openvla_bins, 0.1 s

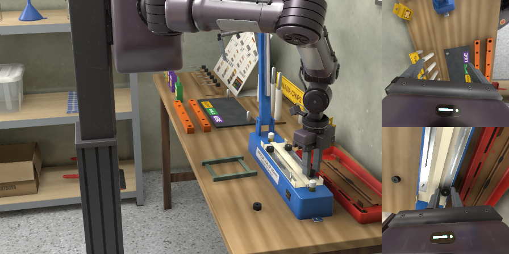R 330 115 1392, 1 92 38, 84 -22 49, 27. L 177 -259 1781, 22 93 31, -97 18 15, 110. Base. Camera 726, -1 -92 -38

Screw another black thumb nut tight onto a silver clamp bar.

128 128 128 128 127 128 0 128 128 128 128 128 128 255 128 128 128
